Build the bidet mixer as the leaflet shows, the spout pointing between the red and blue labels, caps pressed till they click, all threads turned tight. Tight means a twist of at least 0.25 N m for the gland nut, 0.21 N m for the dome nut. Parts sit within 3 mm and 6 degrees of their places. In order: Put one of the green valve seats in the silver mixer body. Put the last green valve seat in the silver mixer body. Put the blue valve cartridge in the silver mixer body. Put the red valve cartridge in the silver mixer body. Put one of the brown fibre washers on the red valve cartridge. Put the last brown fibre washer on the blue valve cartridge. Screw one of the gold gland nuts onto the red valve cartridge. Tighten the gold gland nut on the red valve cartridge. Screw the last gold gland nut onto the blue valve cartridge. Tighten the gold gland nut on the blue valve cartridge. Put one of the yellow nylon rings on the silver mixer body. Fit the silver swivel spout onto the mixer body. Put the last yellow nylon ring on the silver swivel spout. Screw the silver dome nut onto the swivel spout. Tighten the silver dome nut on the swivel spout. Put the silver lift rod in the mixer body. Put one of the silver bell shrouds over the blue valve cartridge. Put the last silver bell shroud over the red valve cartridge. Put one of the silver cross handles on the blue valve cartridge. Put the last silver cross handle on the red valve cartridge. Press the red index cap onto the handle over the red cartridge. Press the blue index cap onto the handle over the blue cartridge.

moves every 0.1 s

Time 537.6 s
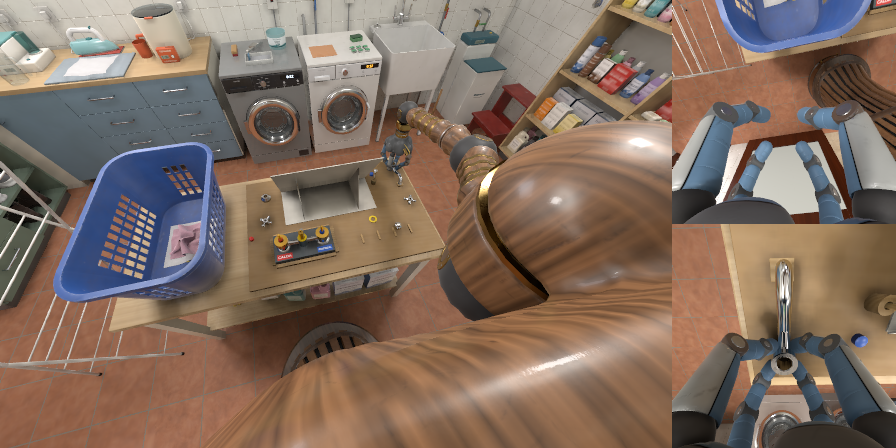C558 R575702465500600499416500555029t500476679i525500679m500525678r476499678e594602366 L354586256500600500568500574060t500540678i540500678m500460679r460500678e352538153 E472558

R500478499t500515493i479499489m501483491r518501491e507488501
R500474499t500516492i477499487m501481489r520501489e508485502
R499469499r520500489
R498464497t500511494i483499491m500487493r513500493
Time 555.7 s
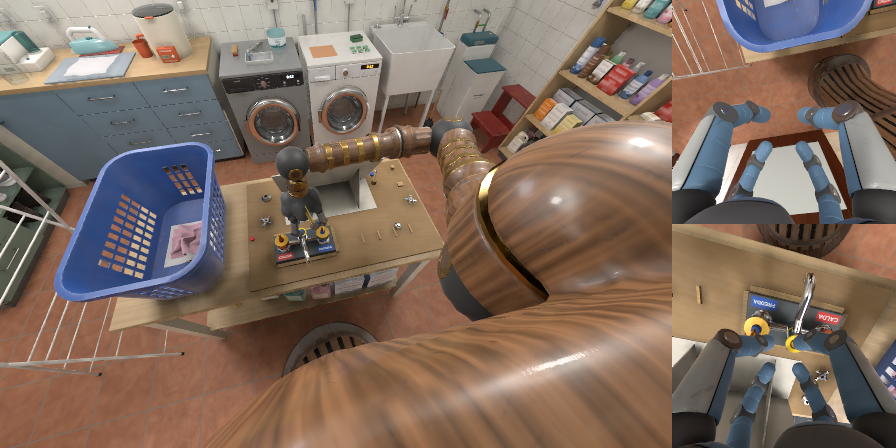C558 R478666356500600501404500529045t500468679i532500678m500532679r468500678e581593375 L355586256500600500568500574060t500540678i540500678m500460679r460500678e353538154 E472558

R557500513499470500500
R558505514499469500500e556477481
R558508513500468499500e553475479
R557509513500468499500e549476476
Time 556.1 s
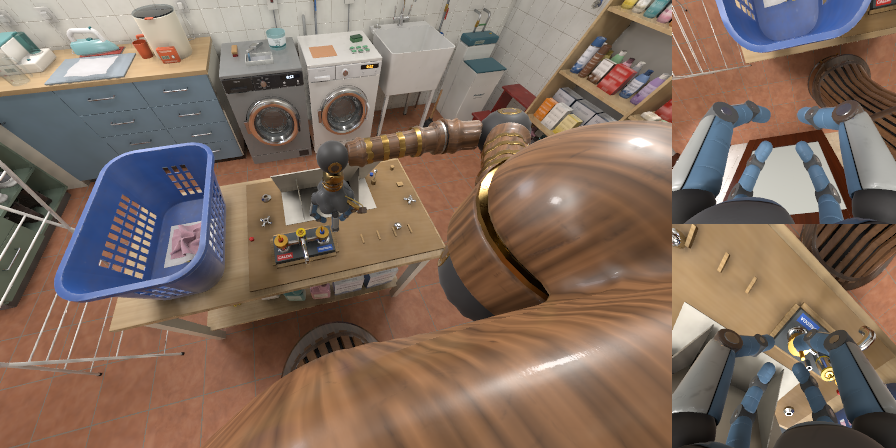C558 R502668362500600500402500481045t500468679i532500678m500532679r468500678e606584366 L354586256500600500568500574060t500540678i540500678m500460679r460500678e352538154 E472558

R557509513500468499500e547476473
R558509513500468500500e544474470
R558509513500468500500
R557509513500468500500
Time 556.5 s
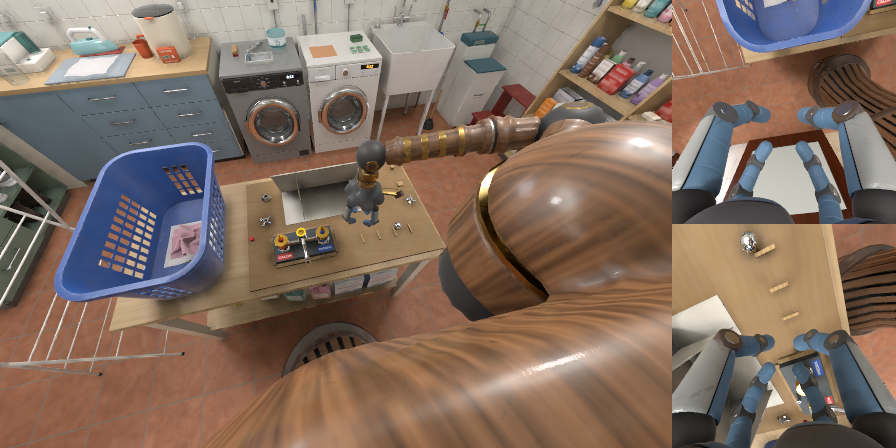C558 R528672368500600500423500437045t500468679i532500678m500532679r468500678e627572352 L354586256500600500568500574060t500540678i540500678m500460679r460500678e352538154 E472558

R557510513500468499500
R555512513501469499500
R553514512500469500500
R552520512500469500500e516482479
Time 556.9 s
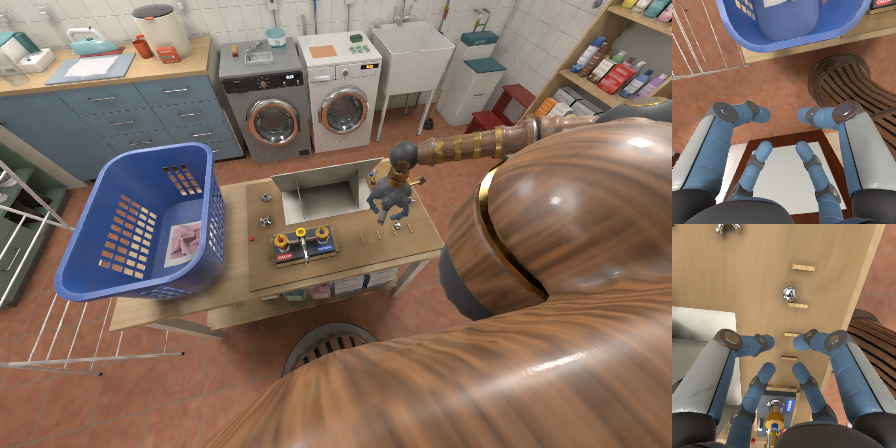C558 R550677373500600500456500410045t500468679i532500678m500532679r468500678e639562338 L354586256500600500568500574060t500540678i540500678m500460679r460500678e352538154 E472558

R549526511501470500500e511489484
R537532508501478500500e507505490
R524535505500488500500
R511529502500494499500
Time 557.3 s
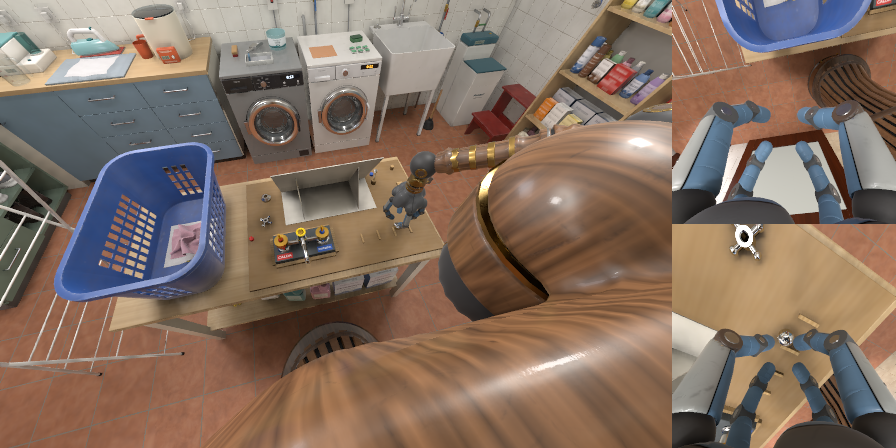C558 R569692378499600499494499400045t500468679i532500678m500532679r468500678e643563333 L354586256500600500568500574060t500540678i540500678m500460679r460500678e351538154 E472558

R503519500501498499500
R500510498
R500502499
hold
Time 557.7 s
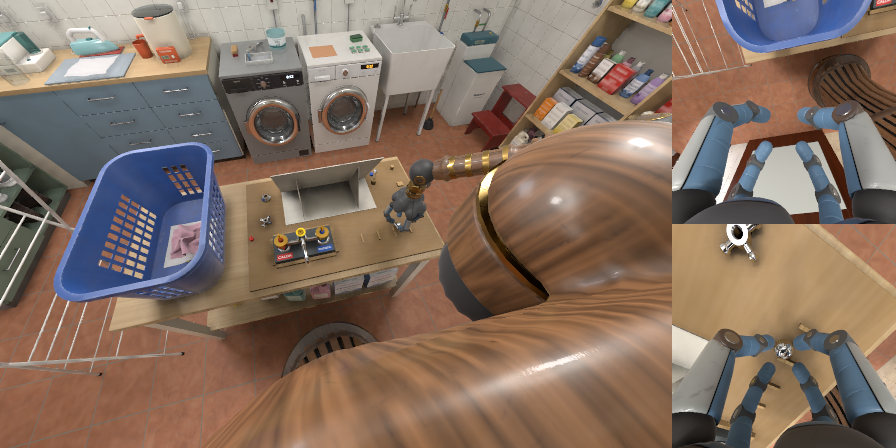C558 R570698378500600500496500400045t500468679i532500678m500532679r468500678e643567334 L354586256500600500568500574060t500540678i540500678m500460679r460500678e352538154 E472558

hold
hold
hold
R499499499
hold
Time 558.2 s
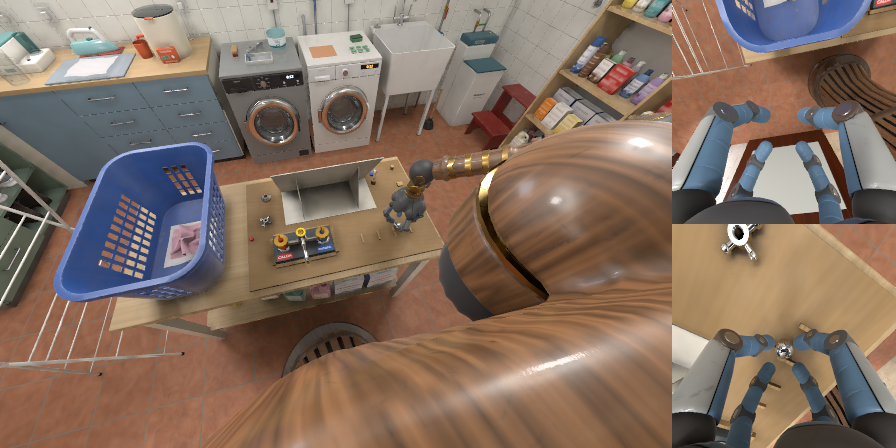C558 R570698378500600500496500400045t500468679i532500678m500532679r468500678e642567334 L354586256500600500568500574060t500540678i540500678m500460679r460500678e352538154 E472558

R499499499
hold
hold
hold
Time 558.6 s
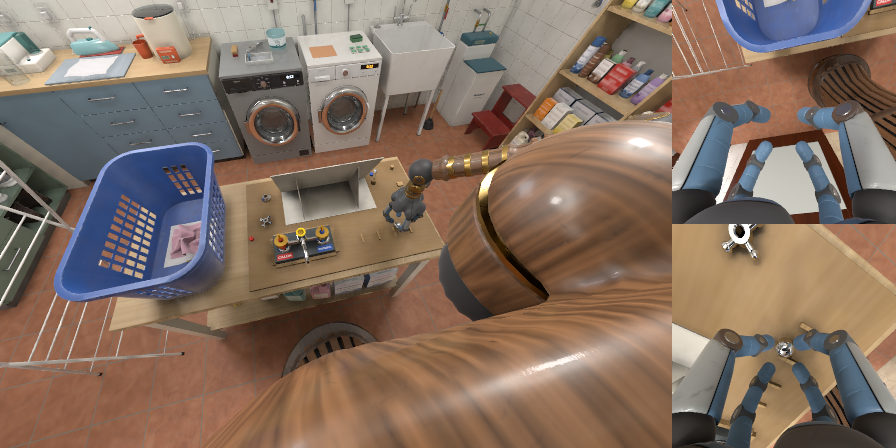C558 R570698378500600500496500400045t500468679i532500678m500532679r468500678e642567334 L354586256500600500568500574060t500540678i540500678m500460679r460500678e352538154 E472558

R501508499
R501515499
R500515499
R500512499
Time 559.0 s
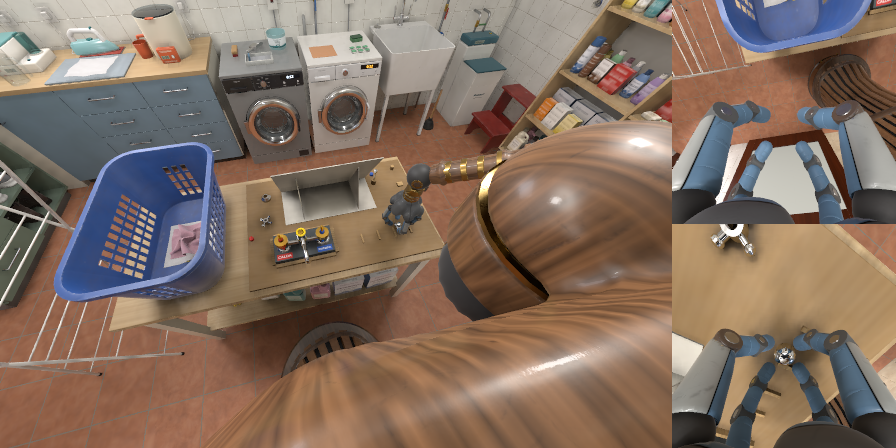C558 R570704378500600500496500400045t500468679i532500678m500532679r468500678e642571334 L354586256500600500568500574060t500540678i540500678m500460679r460500678e352538154 E472558

R501506499
R500501499
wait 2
Rt500504499i498500500m500498500r502500500
Rt500506499i496500500m500495500r504500500
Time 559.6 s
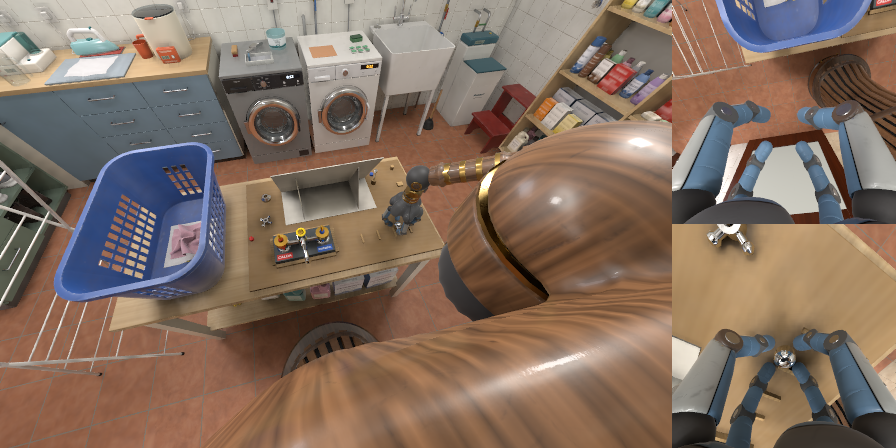C558 R570705378500600500496500400042t500470679i531500678m500532679r468500678e641572335 L354586256500600500568500574060t500540678i540500678m500460679r460500678e352538154 E472558

Rt500505500
Rt500504500i496500500m500495500r504500500
Rt500504500i496500500m500495500r504500500
Rt500505500i496500500m500495500r504500500
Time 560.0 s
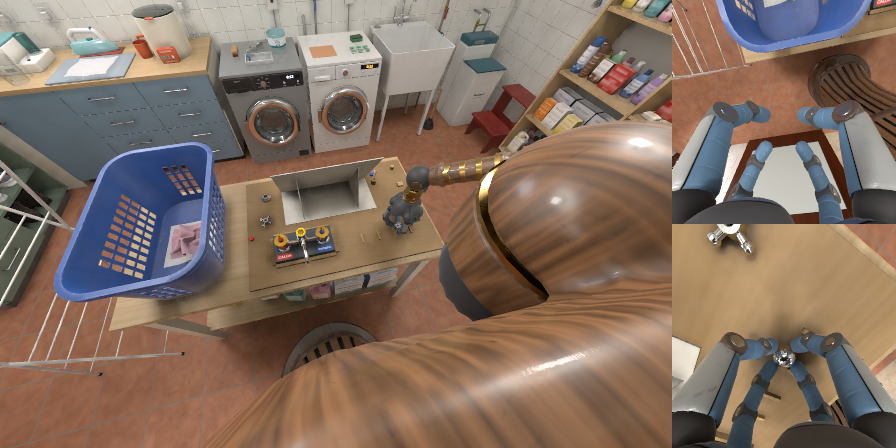C558 R570705378500600500496500400032t500475679i527500679m500527679r472500679e641572335 L354586256500600500568500574060t500540678i540500678m500460679r460500678e352538154 E472558

Rt500504500i496500500m500494500r504500500
Rt500504500i495500500m500499499r501500500
Rt500499500i495500500m500500499r499500500
Ri495500500
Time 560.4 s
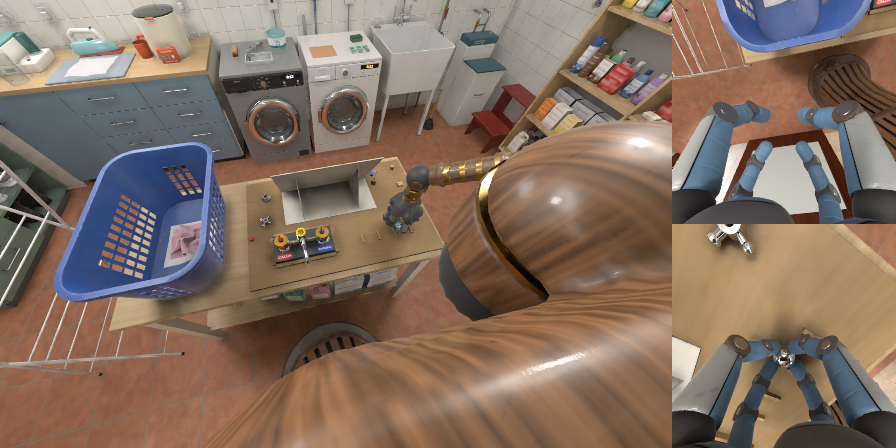C558 R570705378500600500496500400029t500477679i522500679m500526679r473500679e641572335 L354586256500600500568500574060t500540678i540500678m500460679r460500678e352538154 E472558

Rt500503498i497500498m500494497r505500498
Rt500509496i491500495m500487495r512500495
Rt500511495i489500493m500485493r515500493
R500498499t500509496m500486494r513501494
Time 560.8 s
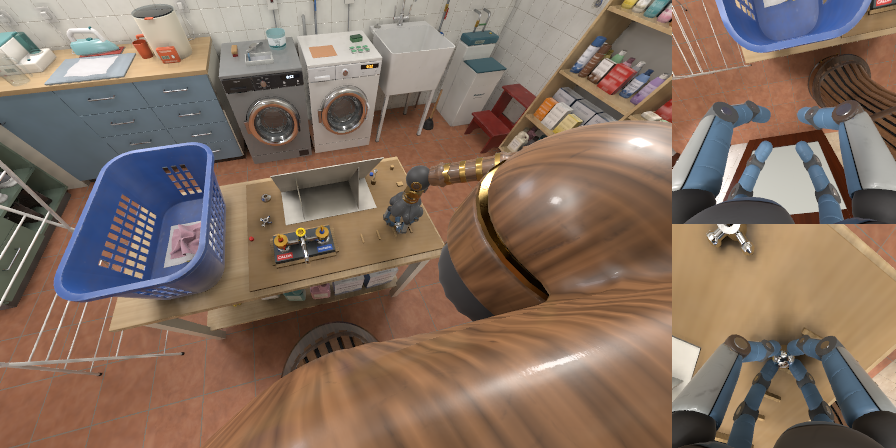C558 R570705378500600500496500400025t500479678i520500678m500524679r475499678e641572335 L354586256500600500568500574060t500540678i540500678m500460679r460500678e352538154 E472558

R500495499i489500494
R499488499m500485493r513500494
R494480498500498500500
R480472494500491500500t500509496i489501494r514500494
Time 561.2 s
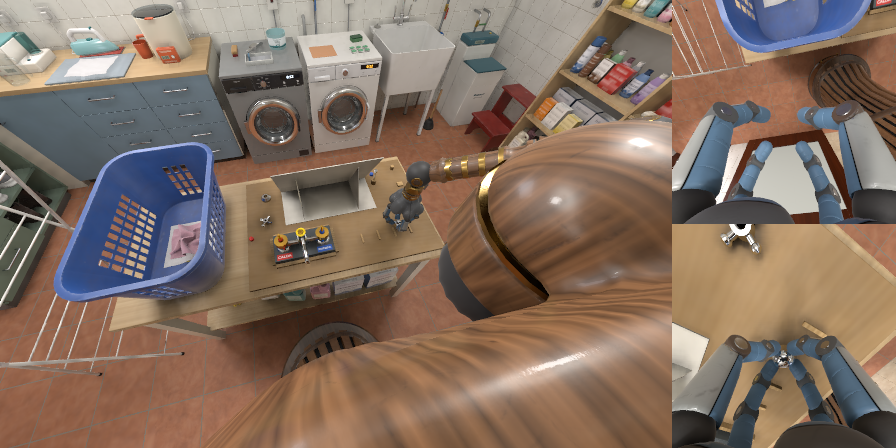C558 R568700378500600500497500400024t500479678i520499678m500523679r475500678e642569335 L354586256500600500568500574060t500540678i540500678m500460679r460500678e351538154 E472558

R465468490500483500500t500510495i487501493m499483492r515500493
R454470489500478500500t500511494i485501492m499482491r517500491
R448474487500476500500t500512494m499481490
R446477486499475500500
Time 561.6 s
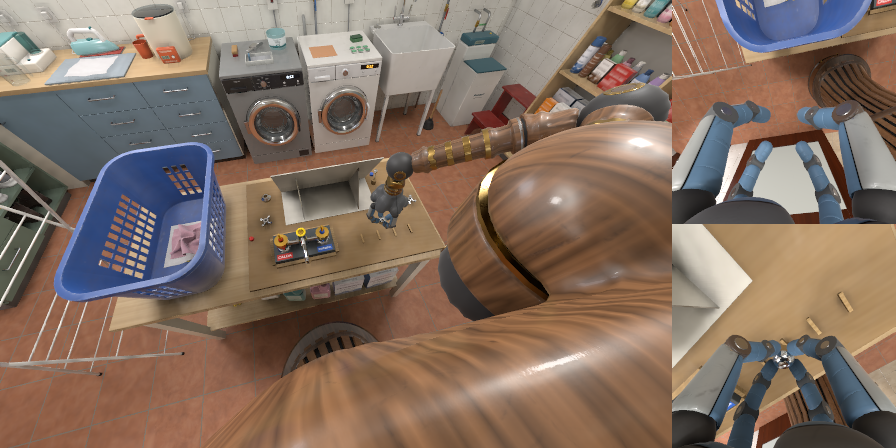C558 R546686373500600501533501406024t500480678i520500678m500523679r476500678e633561346 L354586256500600500568500574060t500540678i540500678m500460679r460500678e352538154 E472558

R446480486499474500500
R445480486500474500500
R445480485500475501500
R445481486499475501500
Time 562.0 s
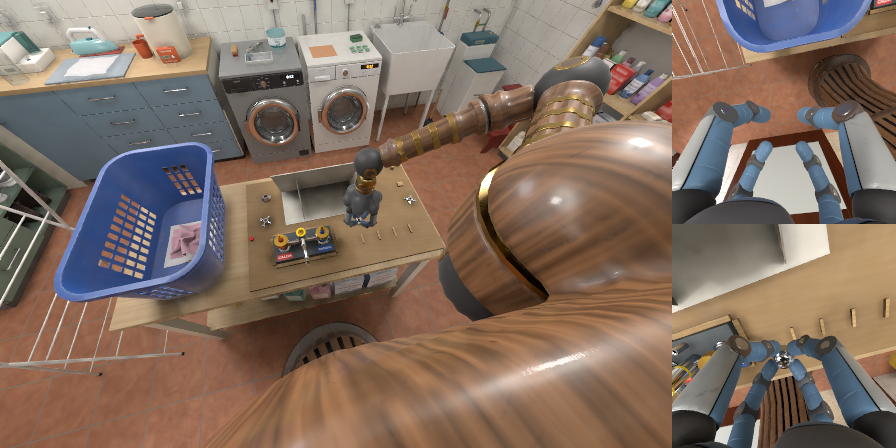C558 R521677366500600500568500426024t500480678i520500678m500523679r476500678e616557362 L354586256500600500568500574060t500540678i540500678m500460679r460500678e352538154 E472558

R446481486499475500500e448491532
R445481486500475500500e445489530
R445481486500474501500
R446482486500474501500
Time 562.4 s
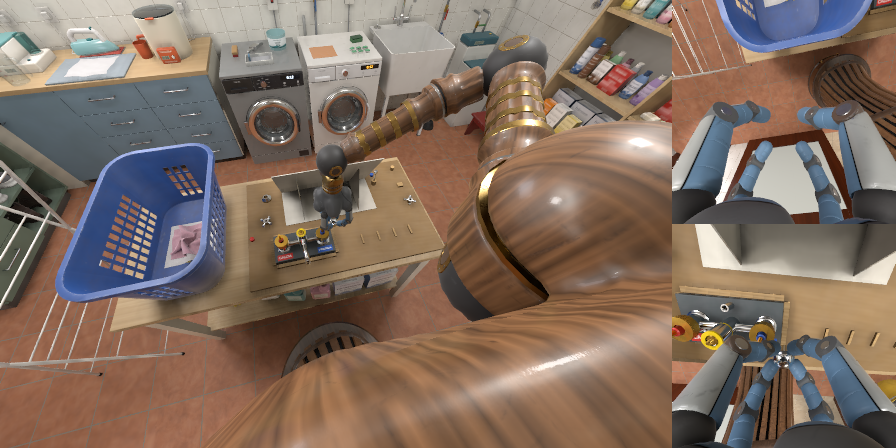C558 R496670361500600500591500459024t500480678i520500678m500523679r476500678e592554376 L354587256500600500568500574060t500540678i540500678m500460679r460500678e352538154 E472558

R447483486500476501500
R452487488500478501500i486502492
R459492489500481500500e456499510
R468498491500487500500e464501507
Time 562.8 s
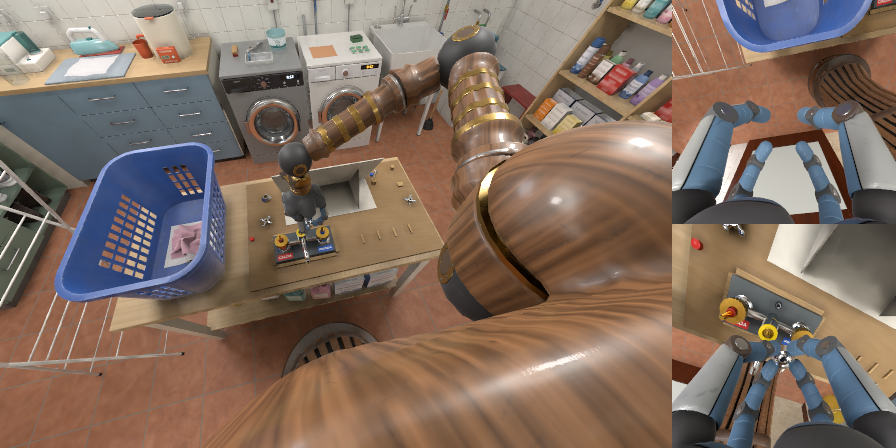C558 R476664356501600500599499490024t500480678i520500678m500523679r476500678e569552382 L355586256500600500568500574060t500540678i540500678m500460679r460500678e353538154 E472558

R476503494500492501500e472504504
R486507496500495501500e484507503
R493510498
R498511499
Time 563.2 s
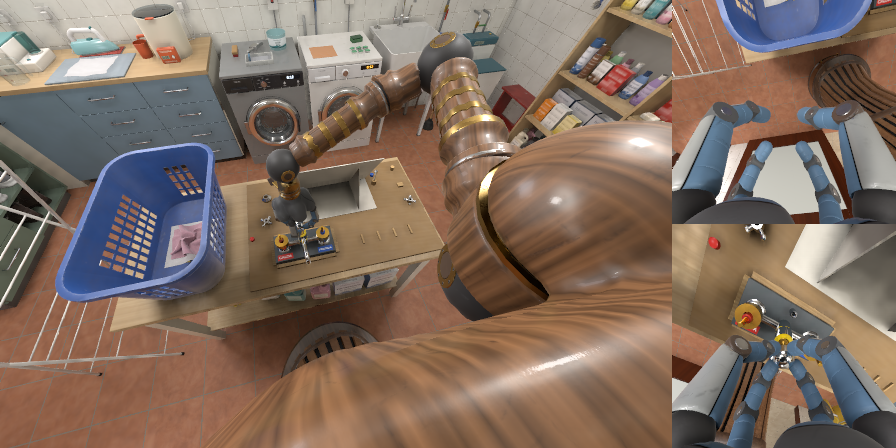C558 R469669354501600500600499496024t500480678i520500678m500523679r476500678e560555383 L355587256500600500568500574060t500540678i540500678m500460679r460500678e353538154 E472558

R501509499
R501504499
hold
hold
R502499500
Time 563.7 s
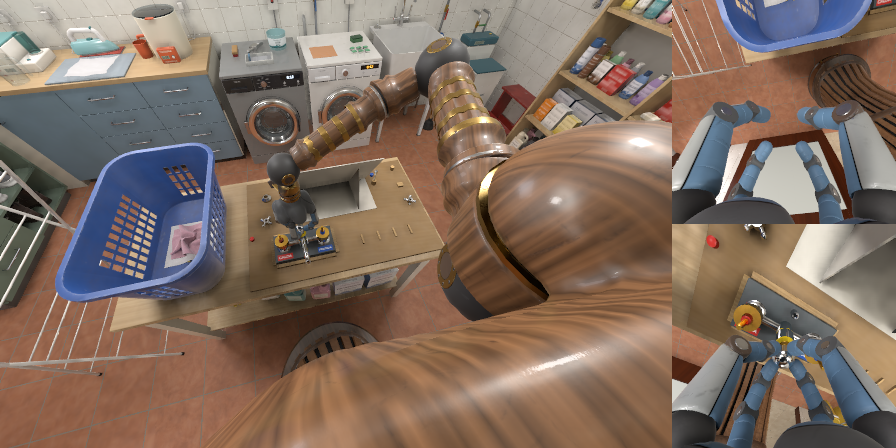C558 R469671354500600500600500496024t500480678i520500678m500523679r476500678e559557384 L355587256500600500568500574060t500540678i540500678m500460679r460500678e353538154 E472558

hold
Rt501511494i487502493m499480489r517501491
R502499500
R503499500
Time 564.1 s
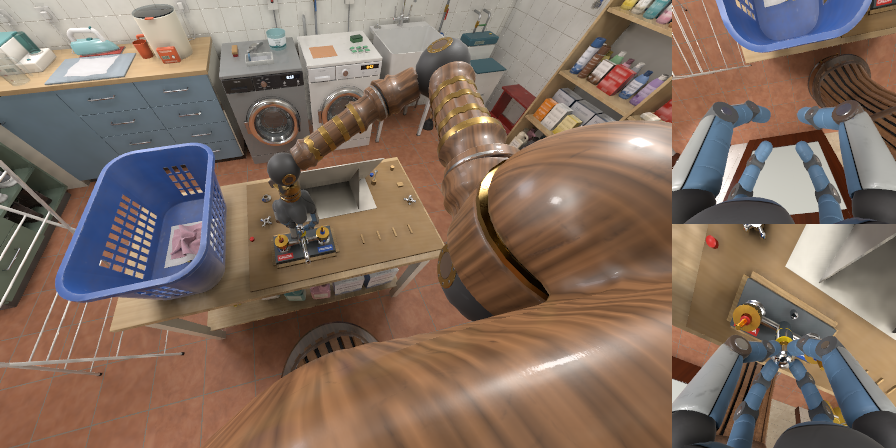C558 R470671354500600500600500496024t500480678i520500678m500523679r476500678e560557384 L355587256500600500568500574060t500540678i540500678m500460679r460500678e352538154 E472558

hold
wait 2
R501500500
R500501501
R500503501
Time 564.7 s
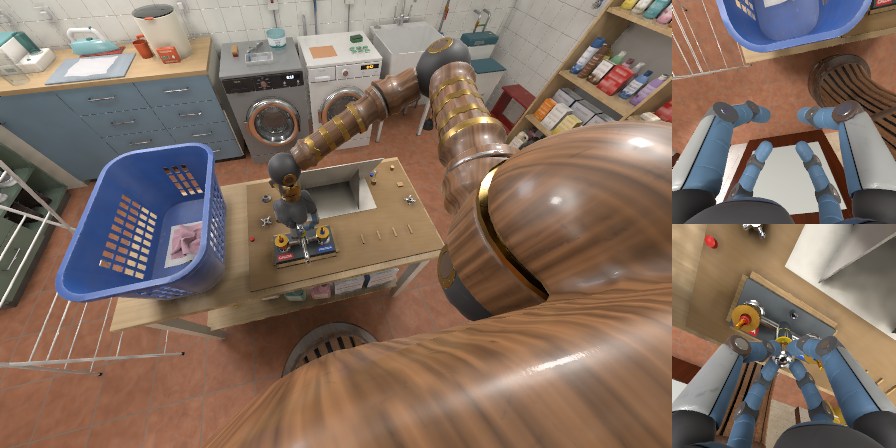C558 R470671354500600500600500496024t500480678i520500678m500523679r476500678e560558384 L355587256500600500568500574060t500540678i540500678m500460679r460500678e352538154 E472558

R500504500
R501504500t501512494i487502494
R502504500
R502505499
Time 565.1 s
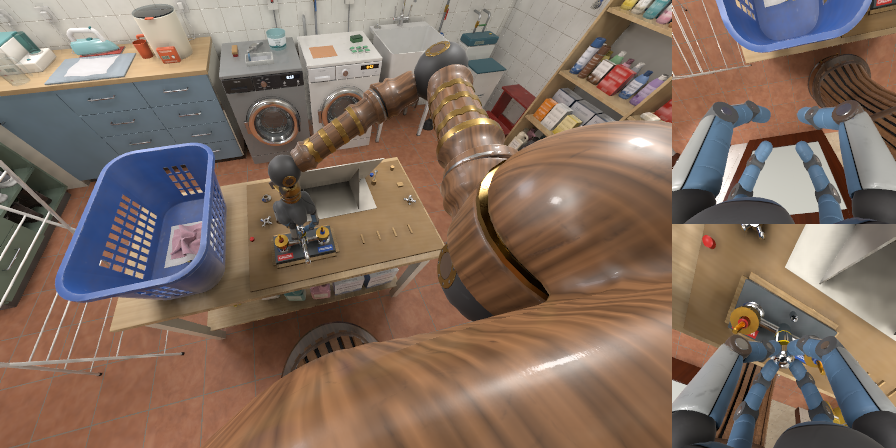C558 R469673355500600500600500496024t500480678i520500678m500523679r476500678e560559384 L355587256500600500568500574060t500540678i540500678m500460679r460500678e353538154 E472558

R501505499
R501503499t501512494
Rt501512494
Rt501512494
Rt501512494
Rt501512493
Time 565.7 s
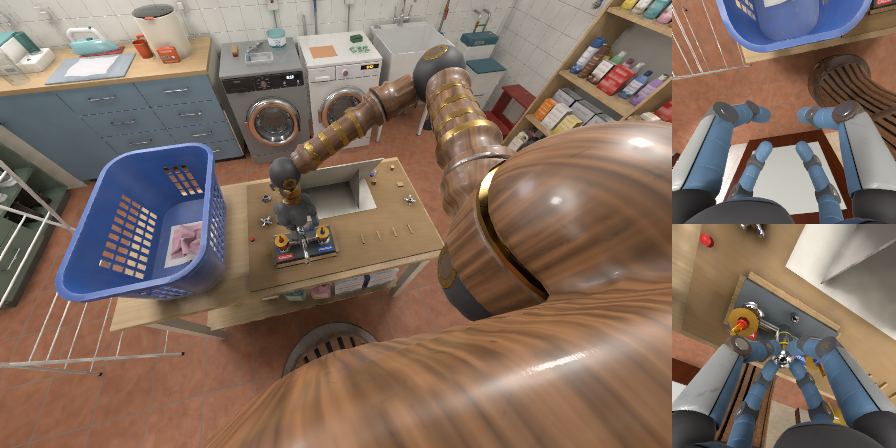C558 R469675355500600500600500496024t500480679i520500678m500523679r476500678e559560384 L355587256500600500568500574060t500540678i540500678m500460679r460500678e353538153 E472558

R502499500500506500500t501512493
R502499500499516500500t501512493i487503493
R502499500500528501500t501512494e504506500
R503499500500540501500t502512494
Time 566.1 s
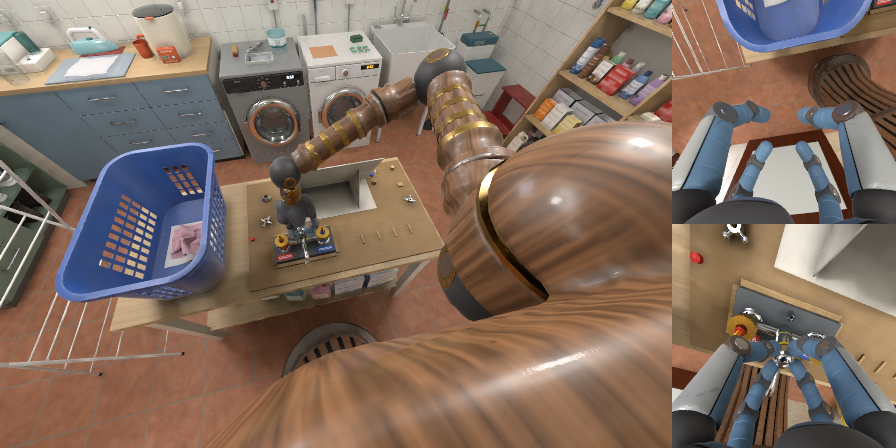C558 R469675355500600500596500471024t500480678i520500678m501523679r476500678e561562384 L355586256500600500568500574060t500540678i540500678m500460679r460500678e353538154 E472558

R503499500500546500500t502512494
R503499500500547500500t502512493
R503499499500547500500t502512493e506513499
R503499499500547500500t502512494
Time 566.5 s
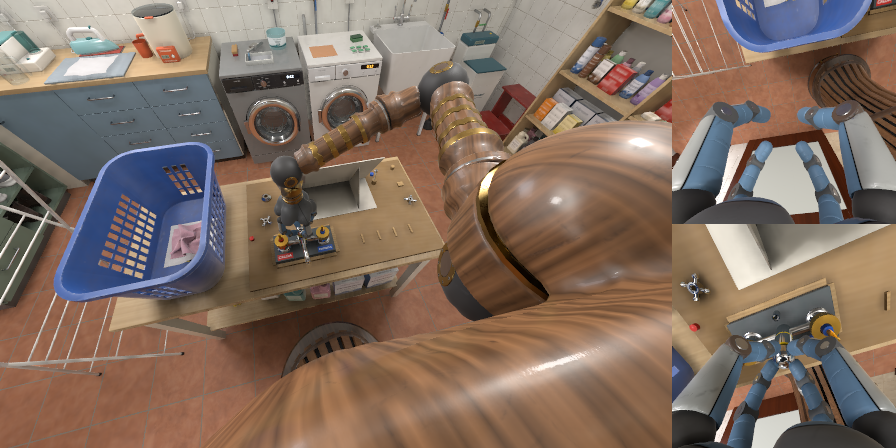C558 R470674355500600500553500415024t500480678i520500678m500523679r476500678e564568383 L355586256500600500568500574060t500540678i540500678m500460679r460500678e353538154 E472558

R503499499500547500500t502512494
R503499499500547500500t502512494
R503499499500547500500t502512494r516500492e505516497
R502499498500547500500t502512494m499479489
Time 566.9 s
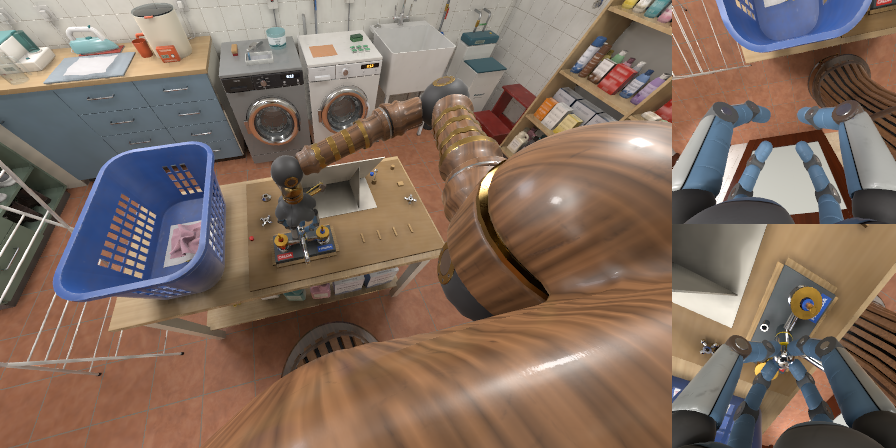C558 R470674355500600500483500402024t500480678i520500678m500524679r476500678e568576382 L355586256500600500568500574060t500540678i540500678m500460679r460500678e353538154 E472558

R502499498500547500500t502512493i488502493
R502499498500547500500t502512493
R502499498500547499500t502512493e501518496
R501499498500547499500t502511494i488502494
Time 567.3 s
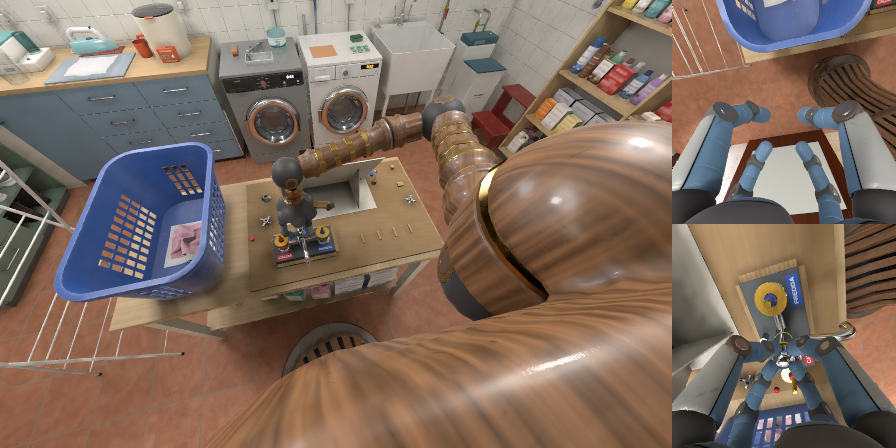C558 R470675354499600500427499432023t500480678i520500678m500524679r476500678e570585380 L355586256500600500568500574060t500540678i540500678m500460679r460500678e353538154 E472558

R501499498501547500500t502511494
R501499498501547500500t502512494e501522494
R501499499500547500500t502512493m499479488
R501499499500548500500t502512493e501522493
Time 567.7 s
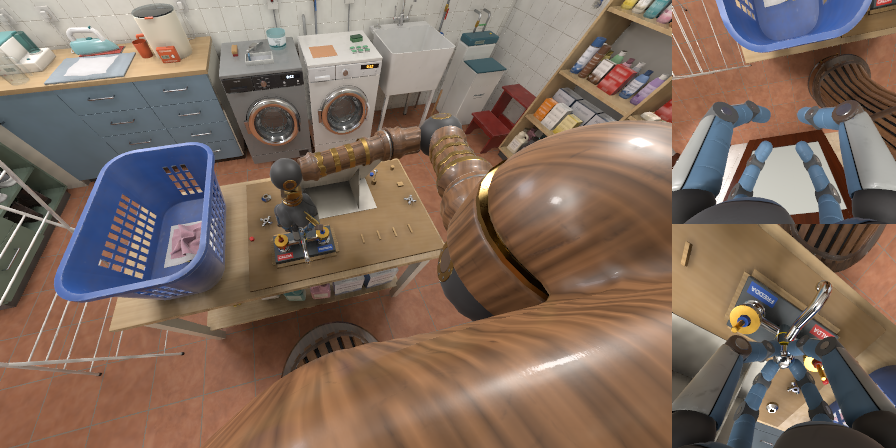C558 R470675354500600500400500507024t500480678i520500678m500524679r476500678e572595377 L355586256500600500568500574060t500540678i540500678m500460679r460500678e353538154 E472558

R500499499500549500500t502512493
R500499499500549500500t502511494
R500499499500549500500t502512494e499524490
R500499500500550500500t502512494
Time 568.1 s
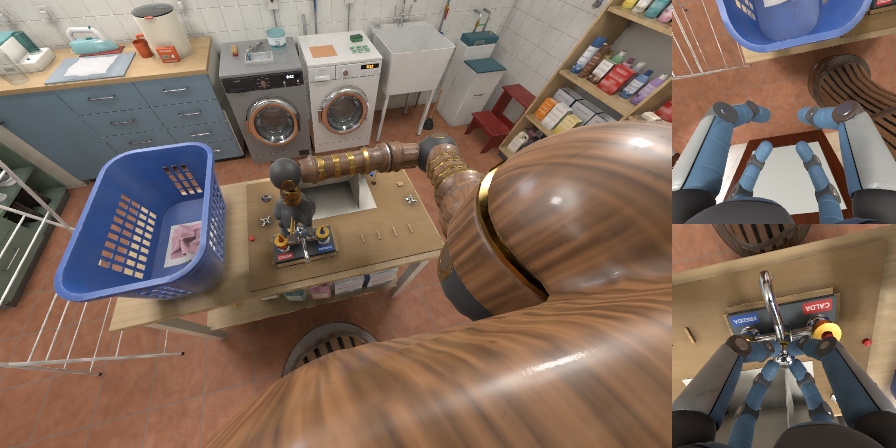C558 R469675353500600500433500574024t500480678i520500678m501524679r476500678e572606372 L355586256500600500568500574060t500540678i540500678m500460679r460500678e353538154 E472558

R500499500500550500500t502512494e498526488
R501499500500549500500t502512493i488503493m498479488
R501499500500549500500t502512493e497526486
R501499500500549500500t502512493
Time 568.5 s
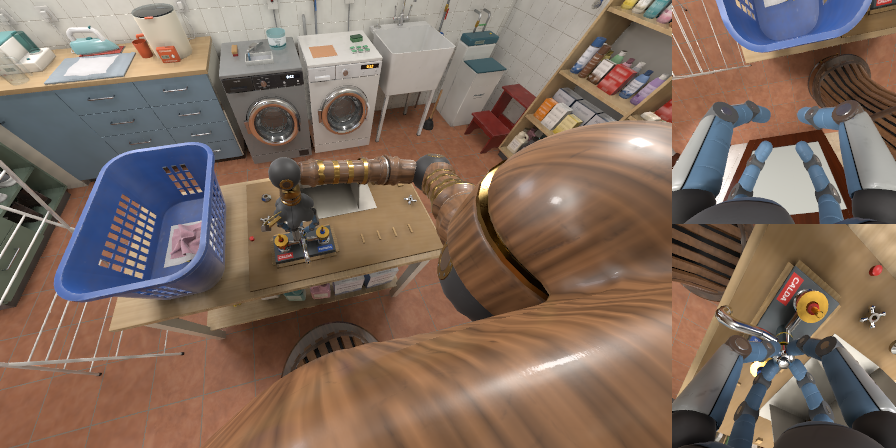C558 R469675354500600500504500600023t500480678i520500678m501523678r476500678e572619366 L355586256500600500568500574060t500540678i540500678m500460679r460500678e353538154 E472558

R501499500500549500500t502512493e495526484
R501499500500544500500t502512493e497510494
R501499500500537500500t502512493e500487508
R501499500501523500500t502512494e500482511
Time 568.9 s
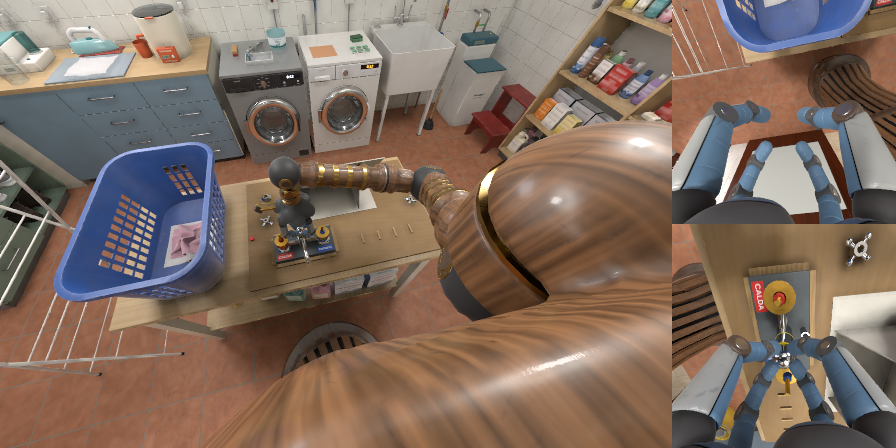C558 R469675354500600499566500575023t500480678i520500678m501523678r476500678e571623363 L355586256500600500568500574060t500540678i540500678m500460679r460500678e352538154 E472558

R501499500500508500500t502512494i488503494
Rt502512493
Rt502512493
Rt502511494i489503495m498481490r514500493
Rt501505498i495501498m499491496r506500497
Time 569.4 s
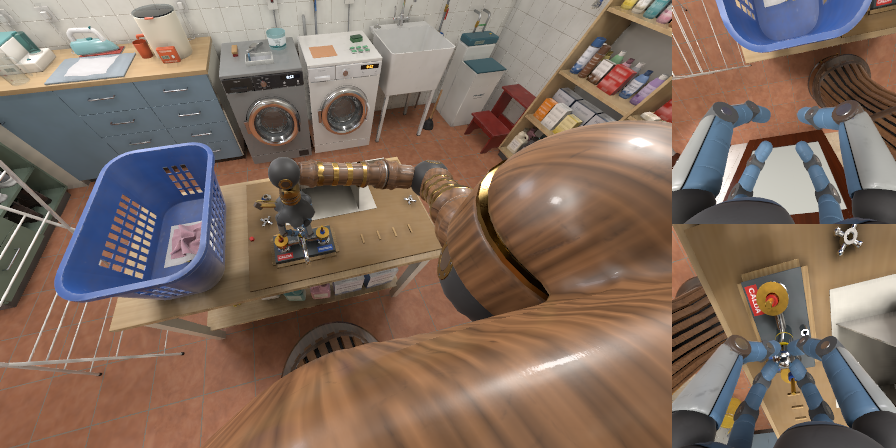C558 R469675354500600499571500570024t500480678i520500678m500523678r476500678e571621365 L355586256500600500568500574060t500540678i540500678m500460679r460500678e352538154 E472558

R502498499t500499500i501500500m501500500r499500500
R502497499500494500500t500499500m500501500
R502497499500485500500t500499500i501500500m500501500r499500500
R502497499500472500500t500499499i502500499m500502499r498500499e501481512
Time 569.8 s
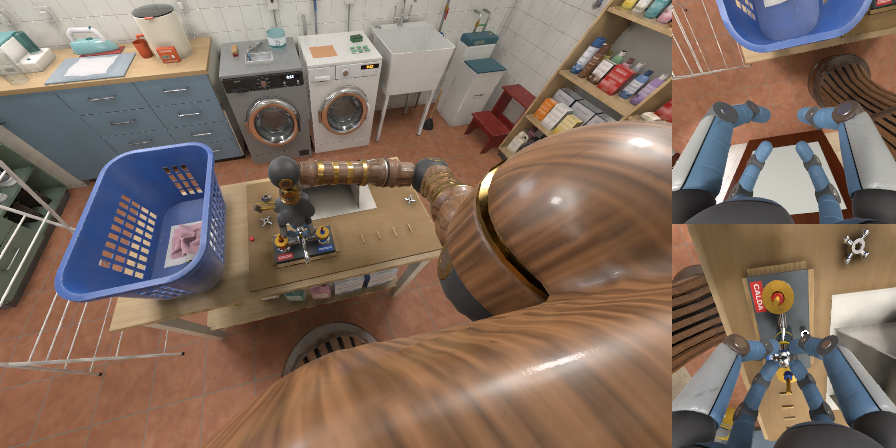C558 R469674354500600500558500581029t500477679i523500679m500526679r474499679e571619366 L355586256500600500568500574060t500540678i540500678m500460679r460500678e352538154 E472558

R503498499500458500500t500497499i503500499m500503499r497500499
R503499500500452501500e501471515
R503500500499451501500m500501500r499500500
R502499500500452500500m500499500r502500500
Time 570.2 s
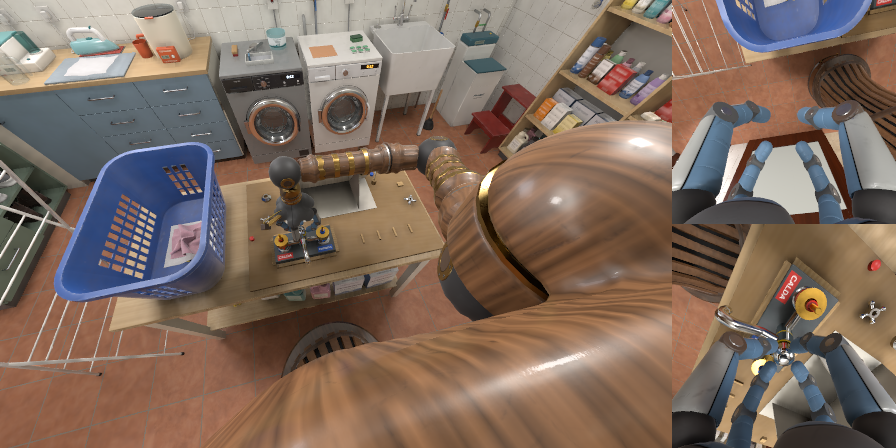C558 R470674354500600500488500599034t500474678i526500678m501528678r471499678e572607372 L355586256500600500568500574060t500540678i540500678m500460679r460500678e352538154 E472558

R502499499500452500500e497475511
R501499500499452500500
R501499500499452500500t500499500i501500500e496474510
R501499500500452500500
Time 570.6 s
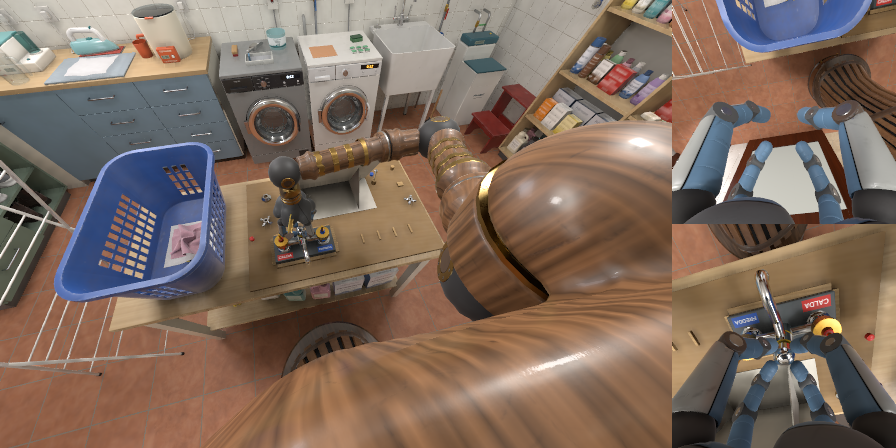C558 R470674354501600500424500565033t500474678i526500678m501527678r473499678e571596377 L355586256500600500568500574060t500540678i540500678m500460679r460500678e352538154 E472558

R502499499500452500500r500500501
R502499499500452501500t500499501i501500501m500500501r499501501e496479506
R502500500500451500500m500501501
R501499500500451500500i501500501
